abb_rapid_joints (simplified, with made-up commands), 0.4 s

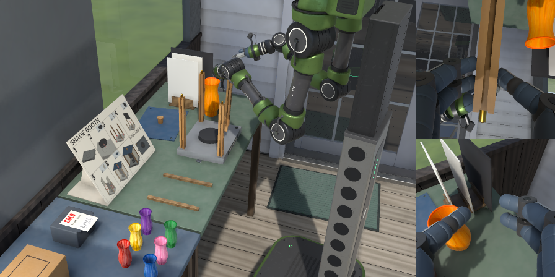R joints 21 -6 119 47 -64 60, 600 -335 1148, 84 -29 -47, -31 -95 4, 32, tips 0 -25 146, 12 23 146, -12 23 147. L joints -24 2 114 13 -56 -127, 521 -97 1142, 10 -80 -60, 99 15 -3, 15, tips 0 17 144, 12 -15 146, -12 -15 146. Torso joints 790. Base. Camera -376 1708 2123, 41 -73 -54, -87 -49 1
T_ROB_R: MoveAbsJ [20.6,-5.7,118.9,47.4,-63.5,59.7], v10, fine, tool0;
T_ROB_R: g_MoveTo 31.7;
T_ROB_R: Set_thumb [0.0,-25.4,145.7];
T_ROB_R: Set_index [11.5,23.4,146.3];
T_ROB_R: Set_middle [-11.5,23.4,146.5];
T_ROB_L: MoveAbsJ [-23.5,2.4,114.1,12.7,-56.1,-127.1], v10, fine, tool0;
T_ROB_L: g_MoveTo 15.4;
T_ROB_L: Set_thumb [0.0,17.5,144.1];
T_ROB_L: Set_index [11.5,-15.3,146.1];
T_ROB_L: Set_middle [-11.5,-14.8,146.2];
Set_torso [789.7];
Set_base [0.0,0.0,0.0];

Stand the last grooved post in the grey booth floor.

T_ROB_R: g_MoveTo 32.0;
T_ROB_R: Set_thumb [0.0,-25.4,145.0];
T_ROB_R: Set_index [11.5,23.8,146.4];
T_ROB_R: Set_middle [-11.5,23.7,146.6];
T_ROB_L: MoveAbsJ [-29.0,0.3,106.7,16.1,-38.5,-122.5], v150, fine, tool0;
T_ROB_L: g_MoveTo 0.4;
T_ROB_L: Set_thumb [0.0,-6.7,132.7];
T_ROB_L: Set_index [11.5,2.6,138.3];
T_ROB_L: Set_middle [-11.5,6.2,137.2];
Set_base [0.1,0.1,0.0];
